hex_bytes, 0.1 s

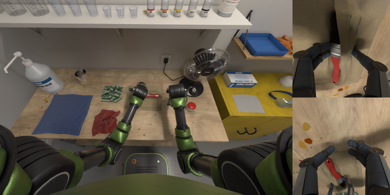R 175 699 404, 0 100 1, -25 1 -97, 29, tips 0 -24 146, 12 22 147, -12 23 146. L -35 747 495, 0 97 24, 1 -24 97, 46, tips 0 32 145, 12 -31 146, -12 -32 146. Base. Head 0 58. Camera 1677, 0 85 53, 100 0 0

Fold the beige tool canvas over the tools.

800800800800800800C418008008008008008008008008008067F4808800800800C0B800800800800800800800800800800800800800800
